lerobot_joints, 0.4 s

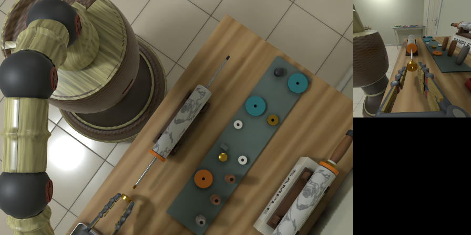R joints 57 46 36 61 33 101 20, 407 -305 66, 3 94 -34, 100 -3 0, 33. Torso joints 243. Base. Camera 467 -99 1352, -6 7 -100, 83 56 -1
{"j1.pos": 57.0, "j2.pos": 45.5, "j3.pos": 36.5, "j4.pos": 60.9, "j5.pos": 33.1, "j6.pos": 100.7, "j7.pos": 20.2, "grip.pos": 25, "t1.pos": 242.7, "forward.pos": 0.0, "left.pos": 0.0, "turn_left.pos": 0.0}

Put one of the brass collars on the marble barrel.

{"j1.pos": 55.8, "j2.pos": 43.3, "j3.pos": 38.1, "j4.pos": 63.7, "j5.pos": 33.9, "j6.pos": 98.6, "j7.pos": 19.5, "grip.pos": 19, "t1.pos": 242.7, "forward.pos": 0.0, "left.pos": 0.0, "turn_left.pos": 0.0}
